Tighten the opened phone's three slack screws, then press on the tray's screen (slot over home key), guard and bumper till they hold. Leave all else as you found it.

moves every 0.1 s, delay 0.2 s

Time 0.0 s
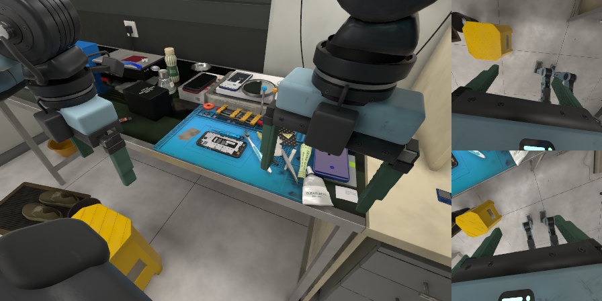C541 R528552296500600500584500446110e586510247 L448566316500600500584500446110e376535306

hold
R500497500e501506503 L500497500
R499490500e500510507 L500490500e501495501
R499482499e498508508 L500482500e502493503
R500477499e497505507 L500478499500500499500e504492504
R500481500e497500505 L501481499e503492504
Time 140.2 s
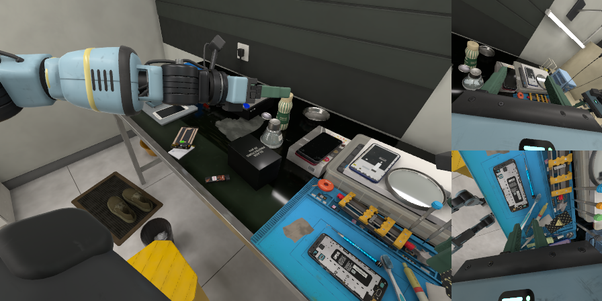C541 R585586285498600503582500557031e623541216 L527556367590524536542466416079e404534327

R508495476499527500500 L480525494485489518500e500490498
R507497476499527501510 L477527488485491519500e498494498
R507497477499527501500 L475525482485493519500e498495498
R507497477499527500511 L473524477485495520500e498499499
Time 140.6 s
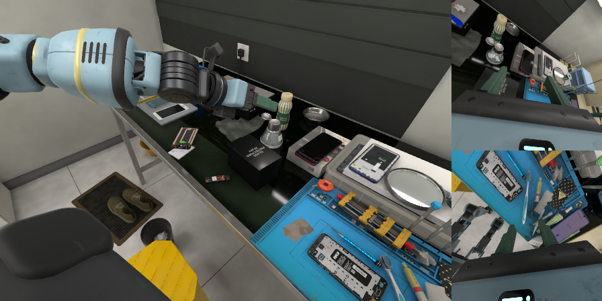C541 R589583272500600500599500517056e626538205 L517568365571557542568463436079e404525326

R507497476500527500500 L471520474486497521500
R507497476500527500511 L469518471486498521500
R508497477499527500500 L469514470487499520500e501500500
R508496478499526500505 L469511470488501520500
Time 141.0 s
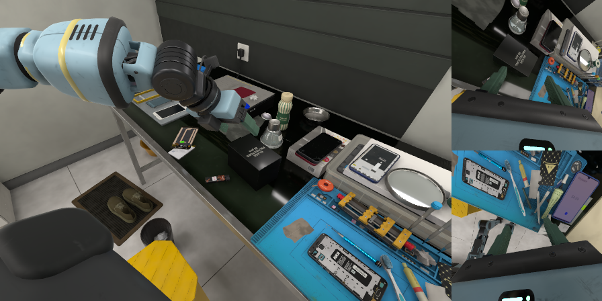C541 R592582263500600501598500480074e628537197 L506576355550580532580472447079e404525325

R506497482500521501500 L469508472488502519500
R504498487500515501500 L470504473489502517500
R502499493499508500500 L472502474491503516500
L473500477492504515500e502503501
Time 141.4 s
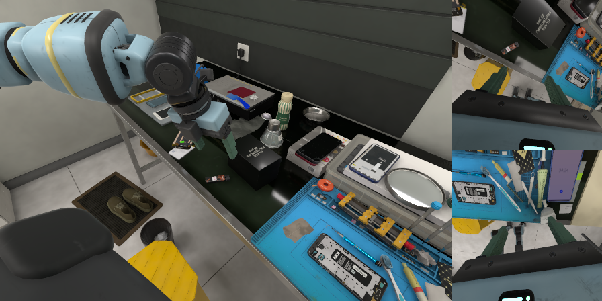C541 R595580254499600501584501445084e629538186 L491581341522597513586487450079e403524325

L476498480493504514500
L479497484494503512500
L488497491496501507500
hold
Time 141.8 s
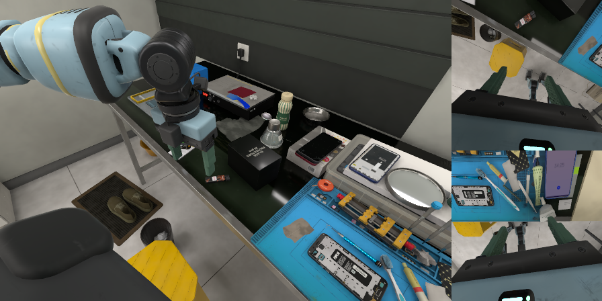C541 R595580253500600500582500443084e629537185 L481580332504600502584498446079e403524325

hold
hold
hold
hold
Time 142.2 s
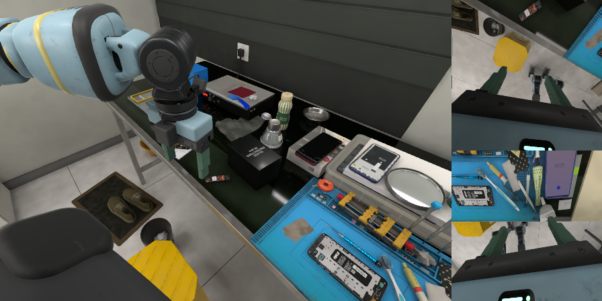C541 R595580253500600500583500444084e629537185 L479580330500600500584500446079e403524325

B498502500
B491506499
B481512498
B471519496
B464525495
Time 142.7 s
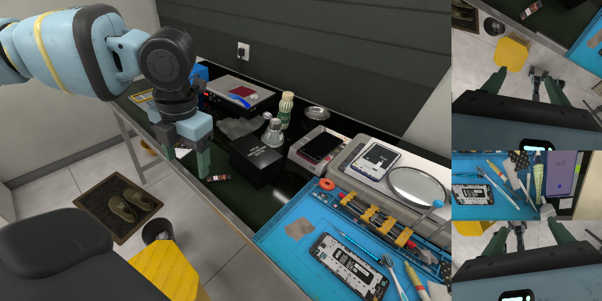C541 R595580253499600500583500444084e629537186 L479580330499600500584500446079e403523325

B458529495
B453532495
B450533494
B450534494
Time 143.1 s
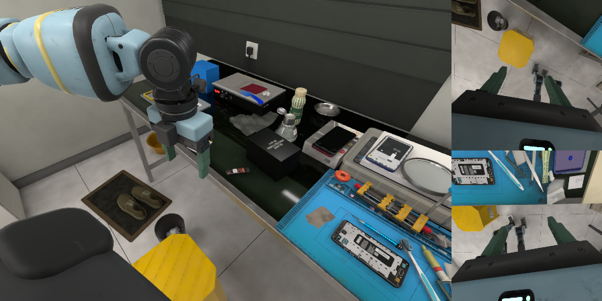C541 R595580253499600500583500444084e632537187 L479580330500600500584500446079e406524326

B452533494
B456530494
B462526495
B469521496
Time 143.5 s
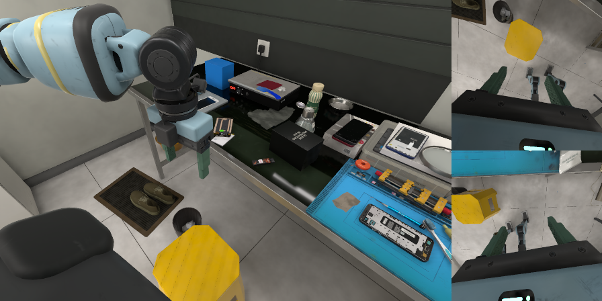C541 R596580253500600500583500444084e632537187 L479580330500600500584500446079e406524326

B477515498
B487509499
hold
B499503499
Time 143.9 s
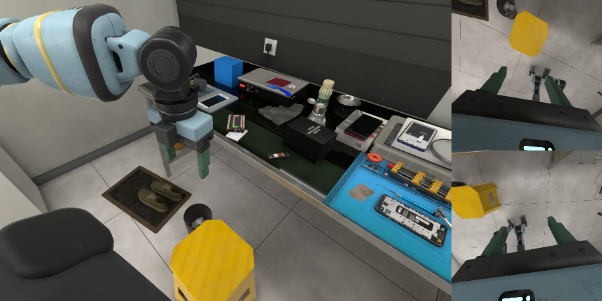C541 R596580253500600500583500444084e630537186 L480580331500600500584500446079e404524325

B498507499
B496513499
B494518500
B492522499
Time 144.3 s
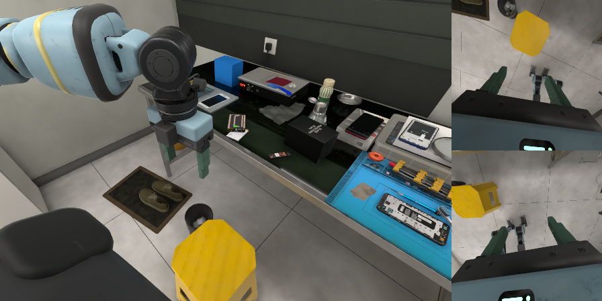C541 R595580253499600500583500444084e628537186 L479580330500600500584500446079e403524325

B491525499
B490528499
B489531499
B488534498
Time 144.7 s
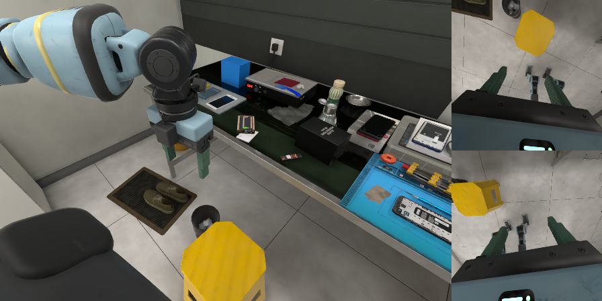C541 R595580253499600500583500444084e629537185 L479580330500600500584500446079e403524325

B488535498
B488536498
B488536498
B488536498
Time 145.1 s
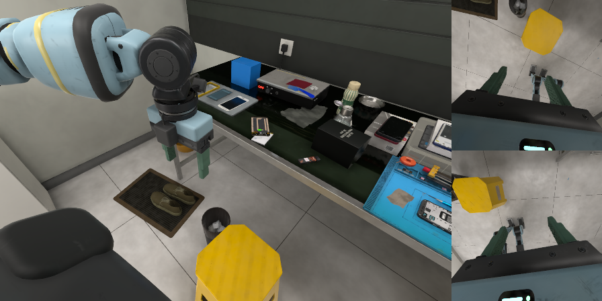C541 R595580253500600500583500444084e629537185 L479580330500600500584500446079e403524325

B488535499
B489534499
B489531499
B490528498
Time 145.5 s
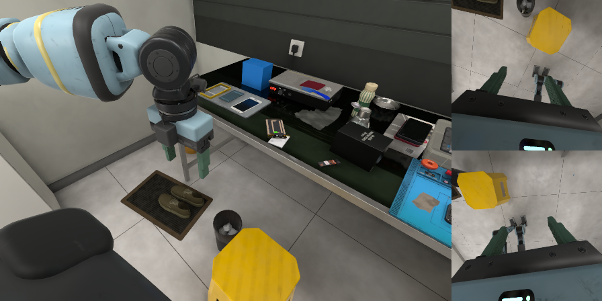C541 R595580253500600500583500444084e629537185 L479580330500600500584500446079e403524325

B492525499
B493521499
B494517499
B496513499
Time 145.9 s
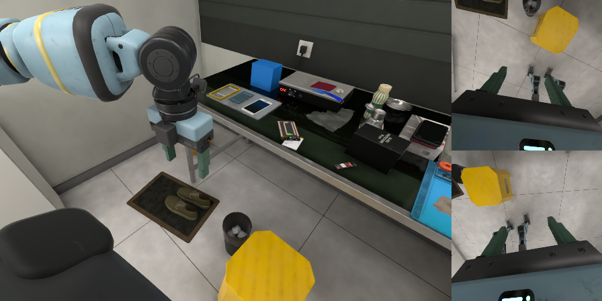C541 R595580253500600500583500444084e629537185 L479580330500600500584500446079e403524325

B497508500
B499504500
B500502500
B501504500
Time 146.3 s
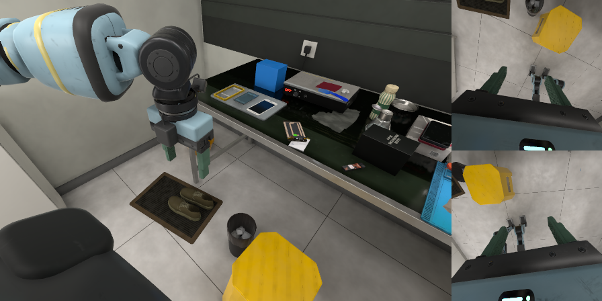C541 R595580253500600500583500444084e629537185 L479580330500600500584500446079e404524325

B502508500
B503513500
B503517500
B503520500
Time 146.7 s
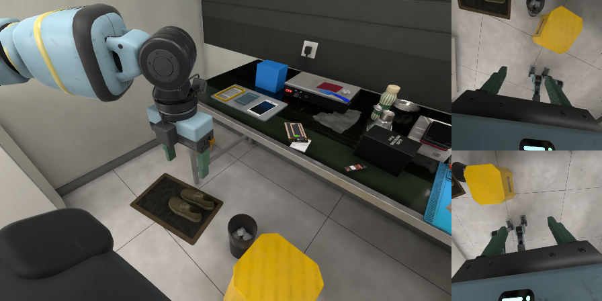C541 R595580253499600500583500444084e629537185 L479580331500600500584500446079e403524325

B504522500
B505525500
B506527500
B506530500
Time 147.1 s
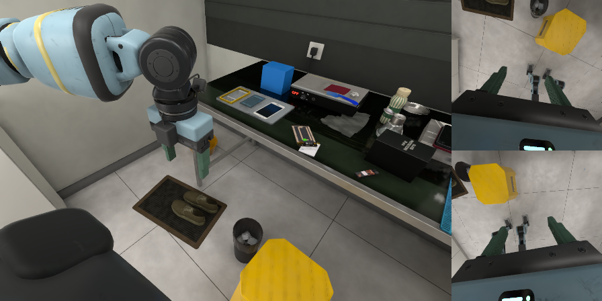C541 R595580253500600500583500444084e630537185 L479580331500600500584500446079e404524324

B506532500
B507534500
B507535500
B507536499
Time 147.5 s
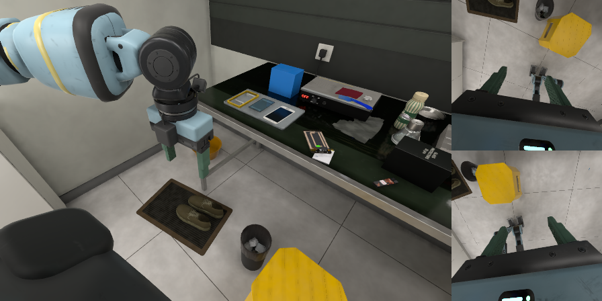C541 R595580253500600500583500444084e629537186 L479580331500600500584500446079e403524325

B508537499
B508538500
B508538500
B507538500
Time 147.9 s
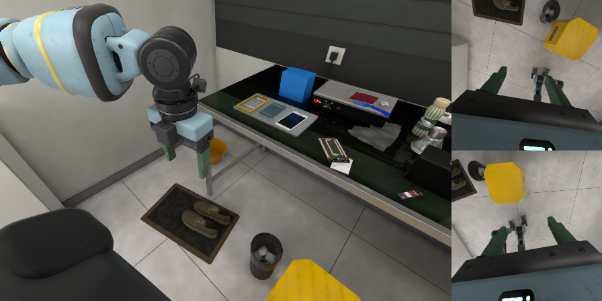C541 R595580253500600500583500444084e630537184 L479580330500600500584500446079e405524323

B507537500
B507536500
B507535500
B507533500
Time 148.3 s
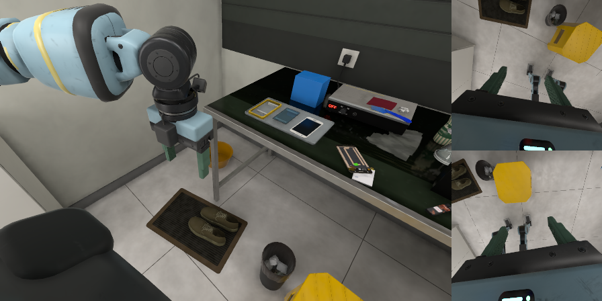C541 R595580253500600500583500444084e630537184 L479580330500600500584500446079e405524323

B506531500
B506528500
B505526500
B505523500
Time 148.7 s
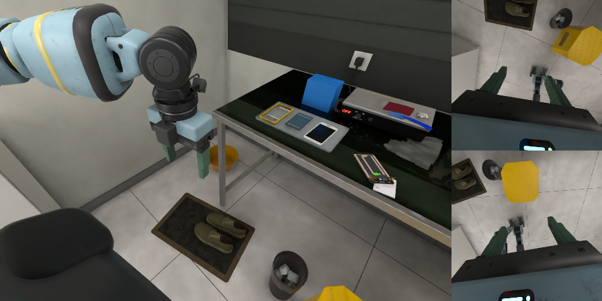C541 R595580253500600500583500444084e630537184 L479580330500600500584500446079e404524324

B504520500
B503517500
B503514500
B502510500
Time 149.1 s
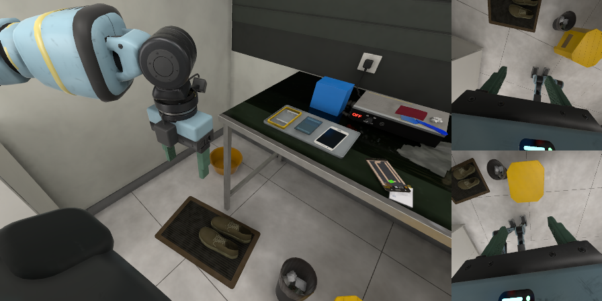C541 R595580253500600500583500444084e629537185 L479580330500600500584500446079e403524325

B501507500
hold
hold
hold
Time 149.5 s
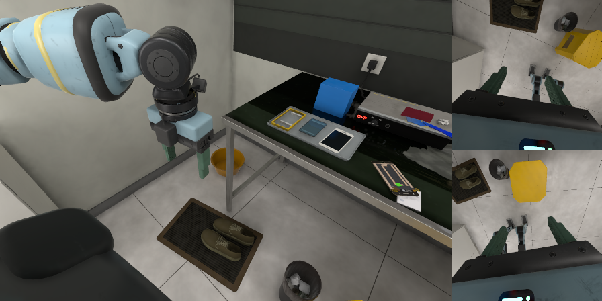C541 R595580253500600500583500444084e629537185 L479580330500600500584500446079e403524325

hold
hold
hold
B501503499
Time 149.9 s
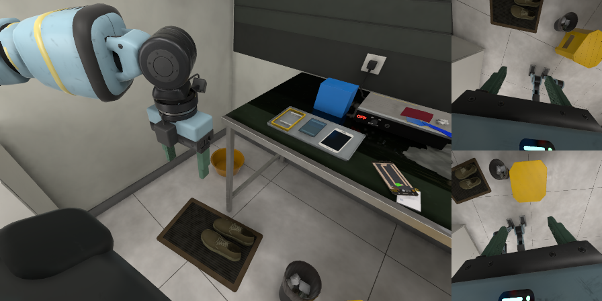C541 R595580253500600500583500444084e629537185 L479580330500600500584500446079e403524325

B503509498
B506517497
B509523496
B511528495
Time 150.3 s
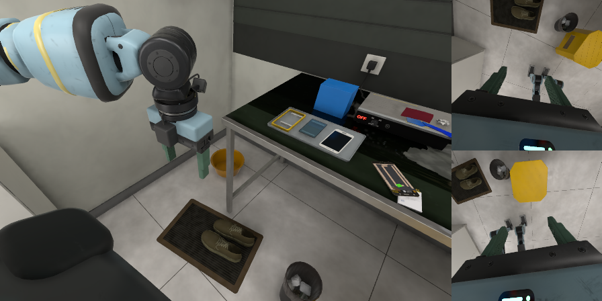C541 R595580254499600500583501444084e628537186 L479580331500600500584500446079e403524325

B512531494
B512532493
B512530494
B511527495
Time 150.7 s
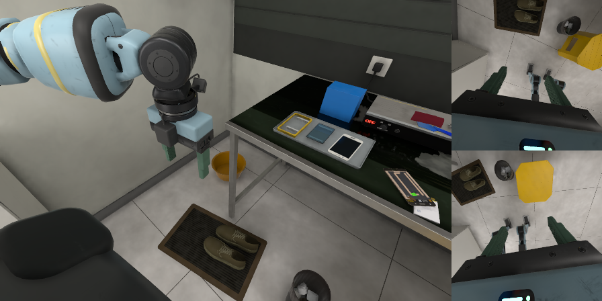C541 R595580253500600500583500444084e629537185 L479580330500600500584500446079e403524325

B508522496
B506515496
B503508498
B503503500
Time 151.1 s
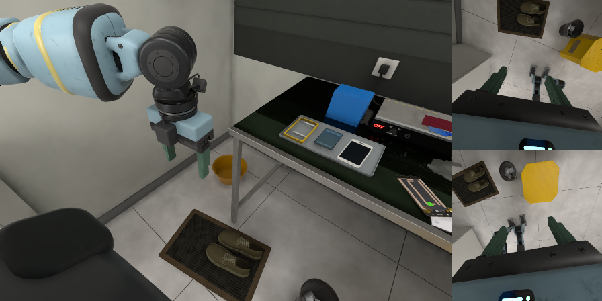C541 R596580253500600500583500444084e629537185 L479580330500600500584500446079e404524324

B511503504
B523508507
B535513511
B545517514
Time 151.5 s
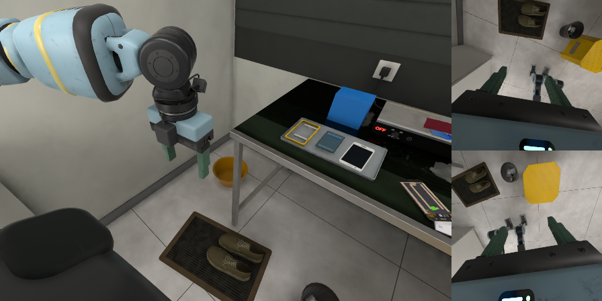C541 R595580254500600500583500444084e629538185 L479579331500600500584500446079e403524325

B552520516
B556522517
B557522517
B556522517
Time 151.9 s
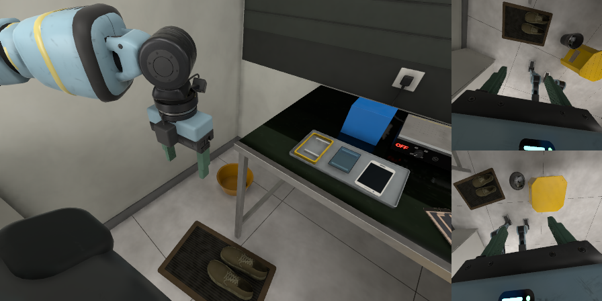C541 R595580253500600500583500444084e628537181 L479580331500600500584500446079e403524322

B553520517
B547518515
B538514512
B528510509
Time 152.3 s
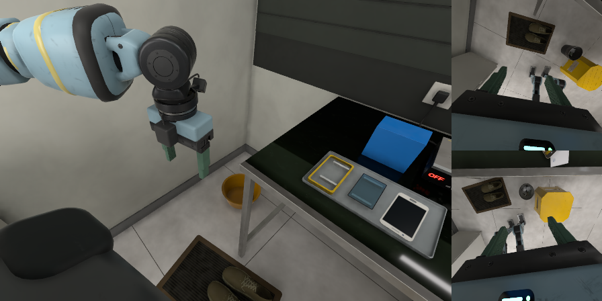C541 R595580253499600500583500444084e629537185 L479580330500600500584500446079e403524324

B517506505
hold
hold
hold
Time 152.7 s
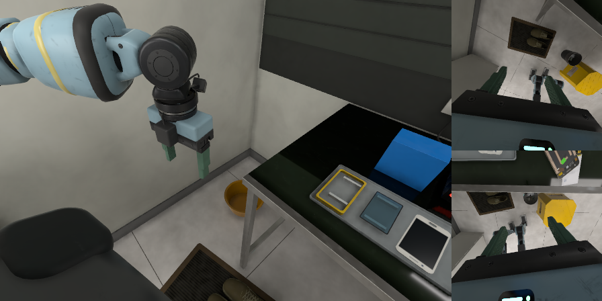C541 R595580253499600499583500444084e629537184 L479580330500600499584500446079e403524324

hold
hold
hold
hold
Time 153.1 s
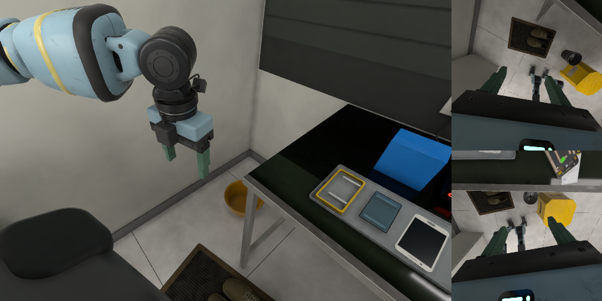C541 R595580253500600500583500444084e629537185 L479580330500600500584500446079e403524325

R503501509500502500500
R506502521500504500500
R510504534500506500500
R512505542500508500500
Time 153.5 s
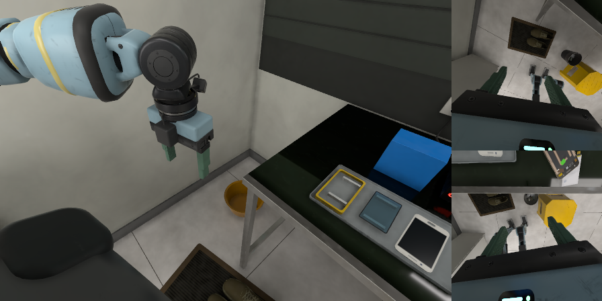C541 R596580256500600500581500442084e629537187 L479580331500600500584500446079e403524325

R513506545500509500500
R514505545501508499500e492497537
R514505546501508499500
R513506545501509499500
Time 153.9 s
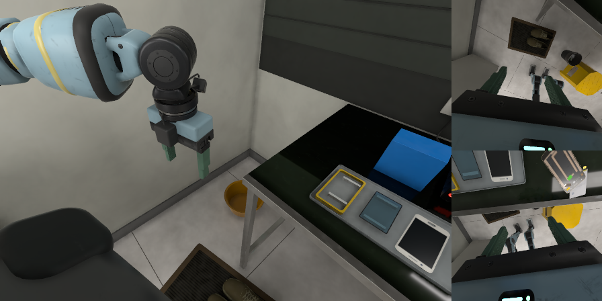C541 R602583274499600499574500433084e627538201 L479580330500600500584500446079e403524325

R513510543500509499500
R513514541501508500500
R511521538501505500500
R510526534
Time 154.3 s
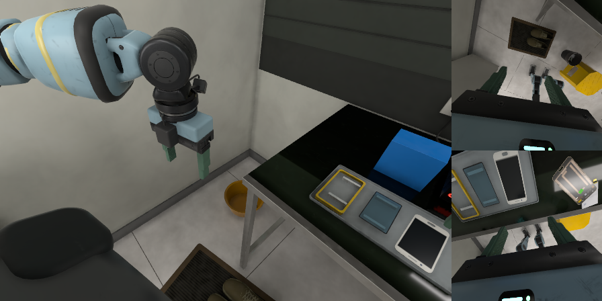C541 R607586294500600499564500423084e622539217 L479580331500600500584500446079e403524325

R509532531e484511527
R509535528
R507530522
R505521515
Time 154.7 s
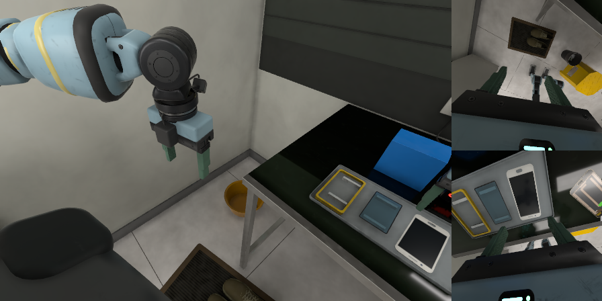C541 R612600310499600500562500422084e613545234 L479580330500600500584500446079e403524325

R503511508
hold
R500501500
hold
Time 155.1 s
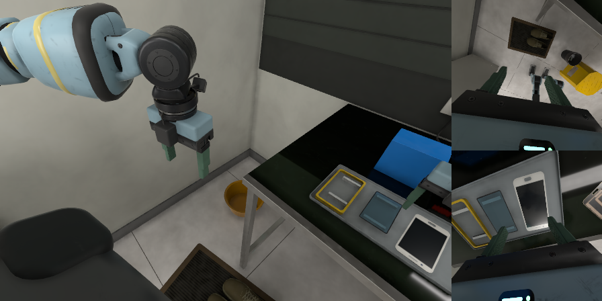C541 R613606314499600500562500422084e609548238 L479580330500600500584500446079e403524325

hold
hold
hold
hold
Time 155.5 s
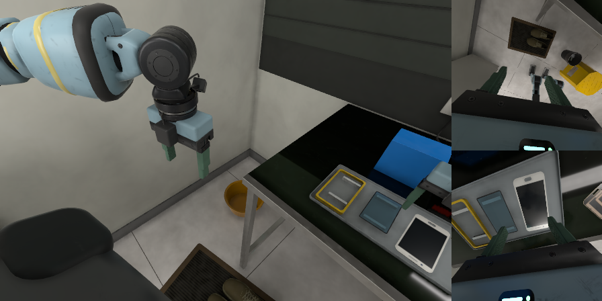C541 R613606314500600500562500422084e609548238 L479580330500600500584500446079e403524325

hold
R503505499
R506510497
R509516496500499500500
R510521495
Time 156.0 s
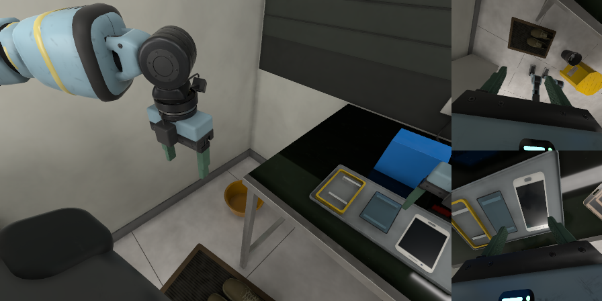C541 R614607314500600500562500422084e610549237 L479580330500600500584500446079e403524325

R510523495
R509523496
R505518497
R502514499
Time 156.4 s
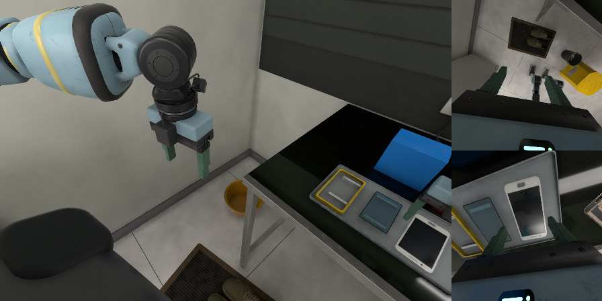C541 R618615312500600500563500422084e610553236 L479580330500600500584500446079e403524325

R501507500
hold
hold
hold
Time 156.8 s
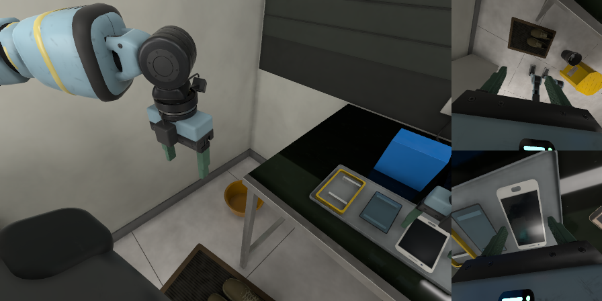C541 R619622311500600500563500422084e610556236 L479580330500600500584500446079e403524325

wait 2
R500501500
R500504500
R500506500
R499506500
R500505501
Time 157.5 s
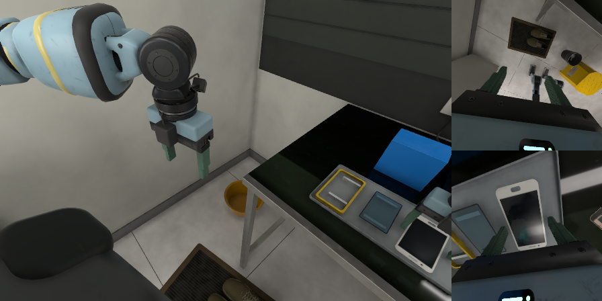C541 R619623311500600500563500422084e610557236 L479580330500600500584500446079e403524325

R500505501
R500506500e499499501
R500500500e501500499
hold
